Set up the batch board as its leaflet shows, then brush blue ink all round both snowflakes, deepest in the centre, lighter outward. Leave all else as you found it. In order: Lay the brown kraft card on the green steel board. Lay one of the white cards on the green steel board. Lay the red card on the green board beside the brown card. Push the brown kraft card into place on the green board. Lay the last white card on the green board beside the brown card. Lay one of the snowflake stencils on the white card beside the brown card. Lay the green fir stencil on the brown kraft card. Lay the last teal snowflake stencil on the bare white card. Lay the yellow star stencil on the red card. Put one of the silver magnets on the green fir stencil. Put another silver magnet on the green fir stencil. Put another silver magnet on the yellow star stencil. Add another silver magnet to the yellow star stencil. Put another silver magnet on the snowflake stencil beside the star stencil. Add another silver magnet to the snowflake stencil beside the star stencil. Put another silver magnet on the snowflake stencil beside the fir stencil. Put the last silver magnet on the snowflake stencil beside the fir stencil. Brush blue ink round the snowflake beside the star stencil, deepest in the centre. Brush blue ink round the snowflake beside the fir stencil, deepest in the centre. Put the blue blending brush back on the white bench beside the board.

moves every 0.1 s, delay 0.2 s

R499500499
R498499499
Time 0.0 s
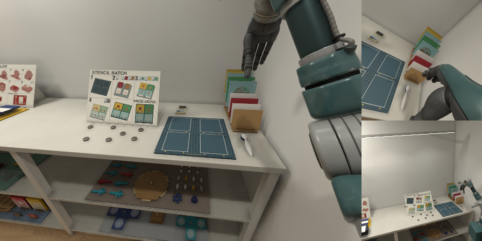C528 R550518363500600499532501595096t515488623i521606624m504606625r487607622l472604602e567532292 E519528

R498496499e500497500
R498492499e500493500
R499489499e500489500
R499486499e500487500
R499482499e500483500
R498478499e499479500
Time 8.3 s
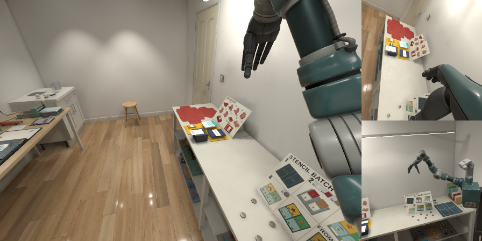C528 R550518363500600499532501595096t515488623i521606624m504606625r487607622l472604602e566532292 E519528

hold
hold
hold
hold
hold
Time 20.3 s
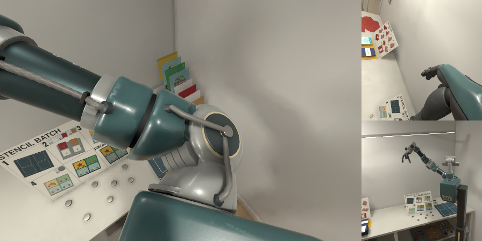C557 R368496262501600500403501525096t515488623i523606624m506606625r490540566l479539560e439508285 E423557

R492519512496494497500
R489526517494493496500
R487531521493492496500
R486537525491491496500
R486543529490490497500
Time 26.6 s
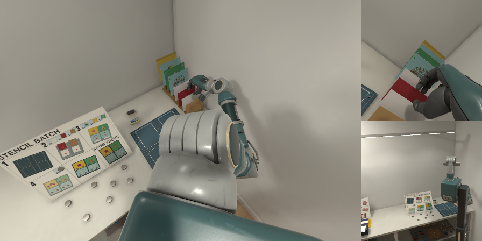C557 R522651398476592530444462574020t515530624i524564625m506564625r491540566l479539559e553624287 E423557

hold
hold
hold
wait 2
R497499500
hold
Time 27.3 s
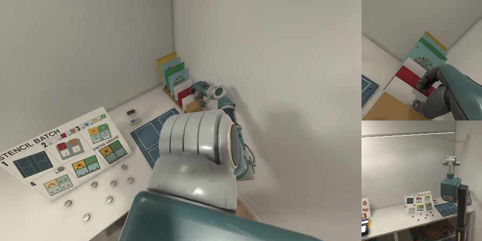C557 R524659398477592531445462575020t515530624i524564626m506564625r491540566l479539559e551625286 E423557

R497500500
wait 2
R499499499
hold
Re509495502
Re519488502
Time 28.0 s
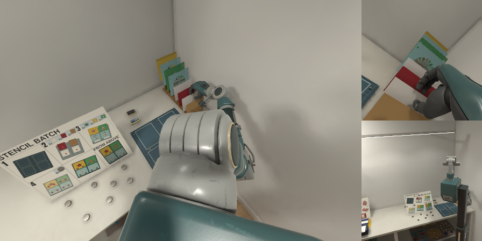C557 R524659399477592531445462575020t515530624i524564626m506564625r491540566l479539559e551625286 E423557

R499499499e525483503
Re520486504
hold
hold
hold
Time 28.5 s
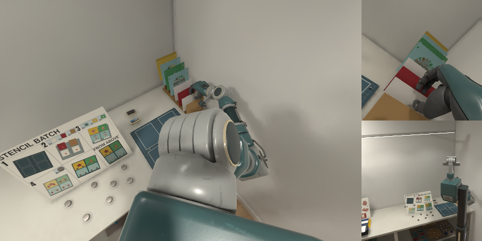C557 R524659398477592531445462575020t515530624i524564626m506564625r491540566l479539559e559620286 E423557

R505505495501500501500
R511512492
R509518493
R502520498
R499521500
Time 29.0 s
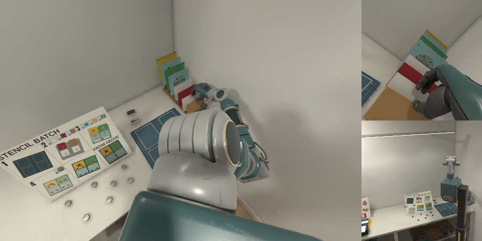C557 R527662397476592531446461574020t515530624i524564626m506564625r491540566l479539559e559620285 E423557

R499518499
R500510498
hold
hold
R499500499
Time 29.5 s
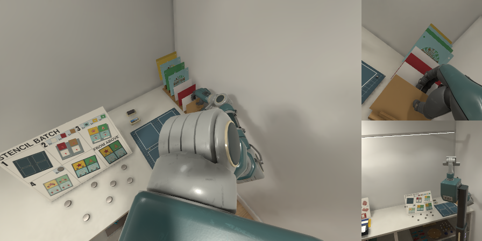C557 R527670396476592531446461574020t515530624i524564626m506564625r491540566l479539559e556622284 E423557

hold
Rt500505500i500495500m500495500
hold
Rt500505500i500494500m500494500
Rt500505500i500494500m500494500
Rt500505500i500494500m500494500
Rt500505500i500494500m500494500
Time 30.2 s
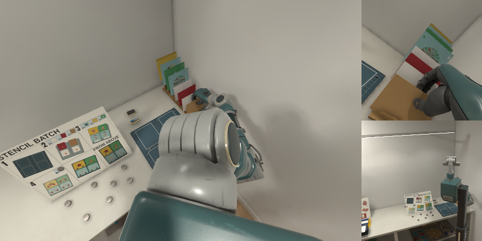C557 R527670396476592531446461574010t515534625i524559626m506559626r491540566l479539559e556622285 E423557

Rt500505500i500495500m500495500
Rt500503499i500498499m500499499
Rt501507497i499496498m500498498r499500498
Rt501512495i498494497m500497497r500500497l501500498
R500495498t502515495i499496498m500496498
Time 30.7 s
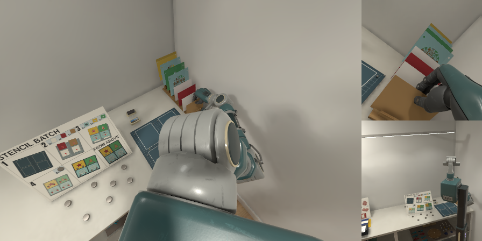C557 R527670396476592531446461574000t515537625i525554627m506552626r491540566l479539559e556622285 E423557

R501487496i499498498r500500497l501500497
R504479492t502514495i499499498m499498499r500500497
R509475485l500500497
R512472482r500500497
R510468483t501511497i500495499m500494498l500501498
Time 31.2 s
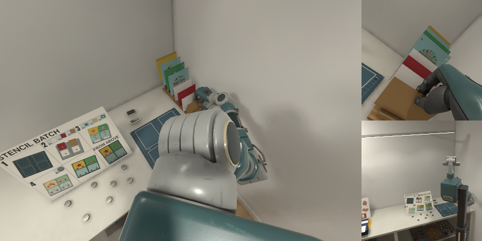C557 R528665395476592531446461574000t515538624i523550626m506550624r490540562l479539556e559621283 E423557

R503466486500498498500i499494498r500500497l500501498
R493468486499495495500
R481475482498490490500
R470487476498485485500t501512496m499494497r499501499l500501499
R462497471498481482500
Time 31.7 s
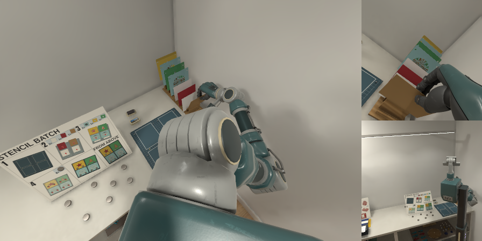C557 R531650387478593530443463573000t515540624i523551625m507551625r491540558l479540553e567615276 E423557

R460500469497480481500
R460501469497480480500t501511496r500501499l500501499
R460501471497480480500
R461504476497479480500
R463506482497479480500r500502499
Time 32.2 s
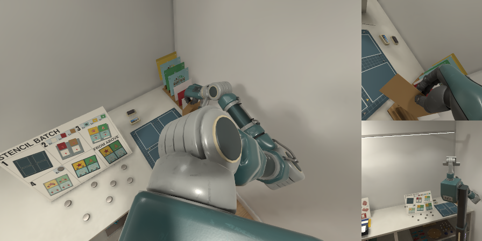C557 R515647374499597523416487552000t515540624i523552625m506551625r490541557l478541552e573607280 E423557

R465510488497480480500
R466512494497480480500
R467516501497480480500
R469518506497480480500
R470520510497480481500
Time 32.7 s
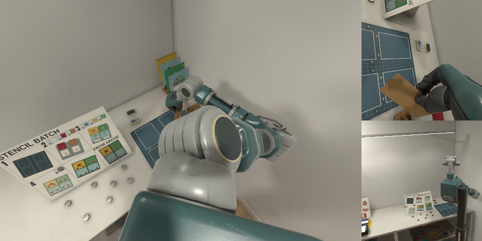C557 R498651366526594522404522519000t515540624i523552625m506551625r490543556l478542551e572602302 E423557

R471520511497480481500i499496499m499493496e459489554
R472521511497480481500e454489549
R475523510497481481500e452490543
R481524508498482482500e455493533
R489527504498484484500
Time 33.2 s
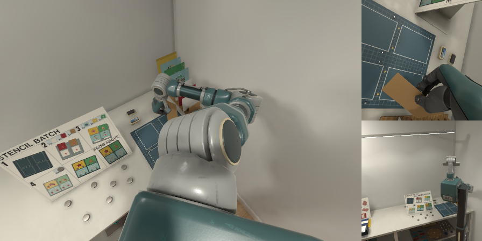C557 R485661371547583530417553484000t515540624i523552626m506550625r490543556l478542551e554597330 E423557

R495526501498486487500
R499522498498489489500
R500514498499492493500
R500507498
hold
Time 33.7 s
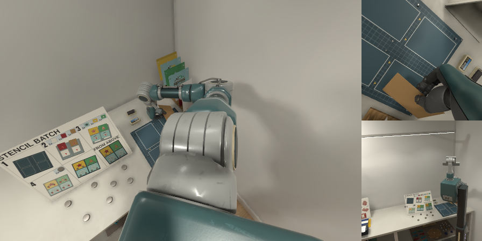C557 R480673374559569542442572462000t515540624i523552626m505550624r490543556l478542551e536596340 E423557

hold
hold
hold
Rt500511496i499495498
R502500498
hold
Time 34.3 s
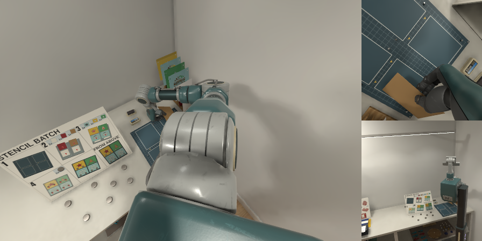C557 R480675374559568543445573460000t515540624i523552626m505550624r490543556l478542551e535597340 E423557

hold
hold
R502500499499498499500
R503501499497496498500
R504501499496495497500
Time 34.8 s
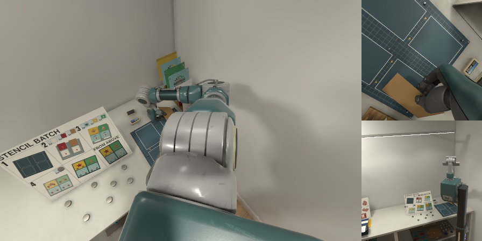C557 R480675374559568543445573460000t515540624i523552626m505550624r490543556l478542551e535597340 E423557

R503502500496496497500
R503505499497497498500
R502509499498498499500
R501512498
R498513497500499500500
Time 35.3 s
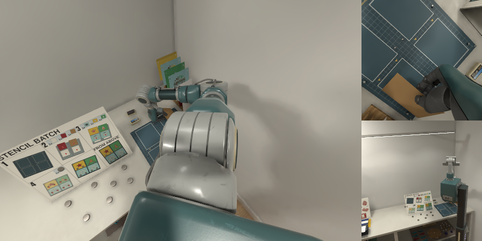C557 R481677374559569543451573452000t515540624i523552626m505550624r490543556l478542551e534597341 E423557

R496514495
R494514494
R494515494
R495513495
R497509496t499511496m500493496
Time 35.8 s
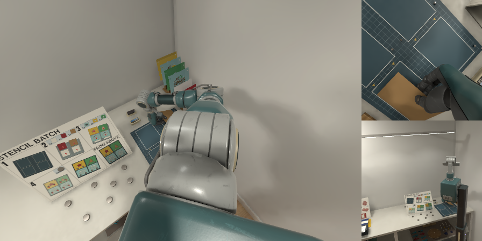C557 R480685372558568544452572451000t515540624i523552625m505550625r490543556l478542551e531601339 E423557

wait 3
Rt500506498i500497499m500496498
Rt501500500i500499500m499500500
Rt500499500i500501500m500501500
Rt500499500i499502500m500502500
Rt499498500i500502500m500502500
Rt500497500i500503500m500503500
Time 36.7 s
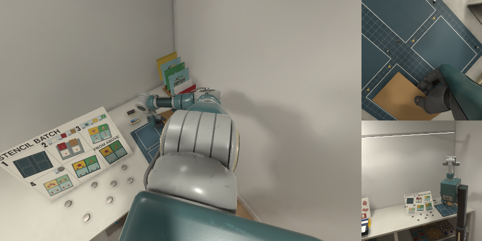C557 R478688371558568544451572451000t515538625i524553626m506552625r490543556l478542551e529604337 E423557

Rt500494500i500506500m500507500r500499504l500499503
Rt500496500
Rt500498500m500505500r500498507l501498506
hold
R498498497r500501503l500500503
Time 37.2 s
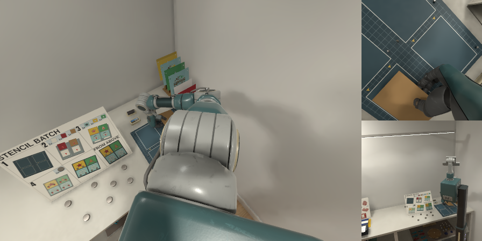C557 R478688371558569544451572451012t515533625i523560626m506559625r490542560l478541554e529604337 E423557

R493496493r500500502l500500502
R489493490r500500502l500500502
R489491490r500499502
R493492492
R497495496
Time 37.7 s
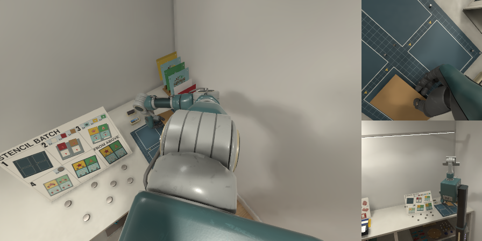C557 R475686369558569544451572451013t515533625i523560626m506560625r490541565l478539559e528604337 E423557

hold
hold
hold
R501488498
R501478498
R501473499500500500500
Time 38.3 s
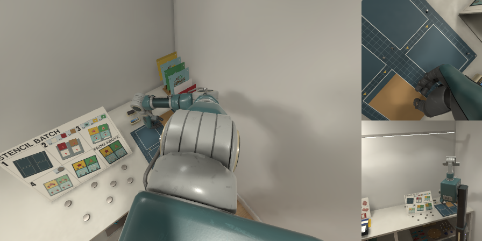C557 R474685368558569544451572451013t515533625i523560626m506560625r490541566l478539559e527604338 E423557

R501477499
R500486499
hold
R501499498
hold
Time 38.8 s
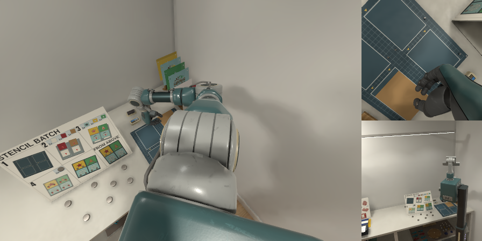C557 R474674368558569544451572451013t515533625i523560626m506561625r490541566l478539559e529599341 E423557

R501499499
hold
hold
hold
R501499500
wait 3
Rt504502500i501505500m500501500
Rt527514496i503527501m501512504r500499507l500500501
Rt545531484i504557492m501548504r498507532l500500516
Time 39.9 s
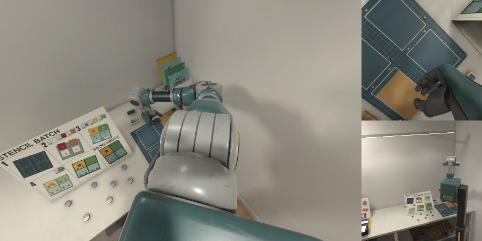C557 R474674368558569543451572451013t515533625i523561626m506561625r490541566l478539559e530599341 E423557

Rt544546468i502564480m499575489r494547553l493522541
Rt520552458i500553472m498569479r491592533l481565536
Rt496543464m497541478r493590502l479576512
Rt489525479m499516487r499554482l487556488
Rt494509493i500501498m499503497r501517488l497522488
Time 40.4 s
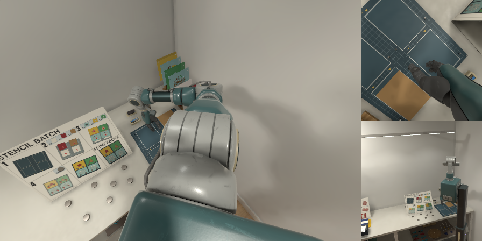C557 R474674368558569543452572451037t568586588i527636605m505640615r482607621l466580605e530599341 E423557

Rt497497505i501493506m500476514r502494504l501504497
Rt493488513i502483514m500421513r504446517l503481512
Rt484482517i503479516m501397474r507406491l513436507
Rt477481513i501477515m501424440r506414451l517423474
Rt482487508m501471446r505455443l513446452
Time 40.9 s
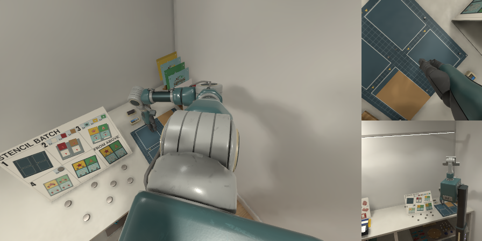C557 R474674368558569543451572451002t553595585i528630609m504592626r485604620l461605599e530599341 E423557

Rt490494502i500491504r501491466l507483459
Rt498498499m500500494l503499485
Rt500498500m500500498r500501494l501501495
R503501499500502503500t500498500
R507503500499507507500r500500498l500500498
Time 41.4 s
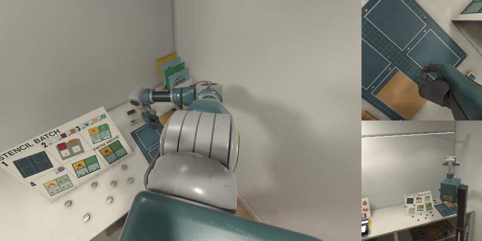C557 R474674368558569543452572451000t533580594i529610621m505540565r490536563l478537557e530599341 E423557

R512505502499512512500r500501499l500500499
R516507504498515517500
R519509504498518520500r500501499e538503481
R521510504498519521500e539508474
R522510504498520521500e537512468
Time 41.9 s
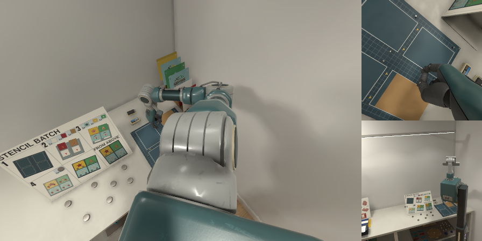C557 R478677369553578534435563458000t532578595i529610621m505540564r490538559l478538554e538598338 E423557

R522510505498520522500
R522510505498520522500
R522511505499520521500
R522511505499520521500
R522512504498520521500
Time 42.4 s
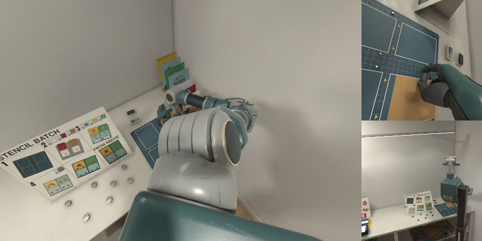C557 R488683372526596515405528488000t532578595i529610621m505540564r490538559l478538554e556604322 E423557

R522512504498520521500
R522512504498520521500
R520511504499519521500
R518511503499517519500
R514513502499514514500
